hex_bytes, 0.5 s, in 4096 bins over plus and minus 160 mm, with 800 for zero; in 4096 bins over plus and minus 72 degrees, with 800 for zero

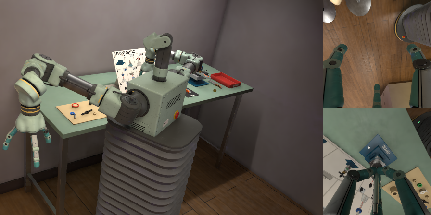R 48 872 2051, -2 100 2, -51 0 -86, 2, tips 0 -9 146, 6 4 146, -9 5 146. L -327 730 980, 0 100 0, 47 0 88, 142, tips 0 82 147, 71 -41 147, -71 -41 147. Base. Camera 987, 8 45 89, 98 -18 0

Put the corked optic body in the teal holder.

80280F8AB800800800F6F800800800800800800800800800800800800800800800000800800800800800800800800800800800800
